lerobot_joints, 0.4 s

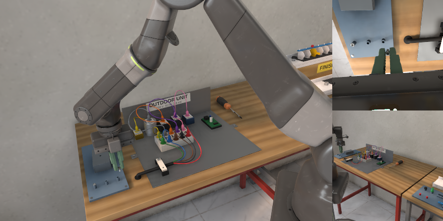R joints -11 49 80 0 51 53, 606 41 852, 0 0 -100, -68 -74 -1, 8. Torso joints 438. Base. Camera 168 496 1333, 43 -78 -46, -89 -44 -10
{"j1.pos": -11.0, "j2.pos": 48.8, "j3.pos": 79.6, "j4.pos": 0.3, "j5.pos": 51.2, "j6.pos": 53.3, "grip.pos": 7, "t1.pos": 437.9, "forward.pos": 0.0, "left.pos": 0.0, "turn_left.pos": 0.0}

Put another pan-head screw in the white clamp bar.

{"j1.pos": -5.2, "j2.pos": 41.3, "j3.pos": 94.2, "j4.pos": 0.3, "j5.pos": 44.3, "j6.pos": 47.5, "grip.pos": 0, "t1.pos": 437.8, "forward.pos": -0.1, "left.pos": 0.0, "turn_left.pos": 0.0}
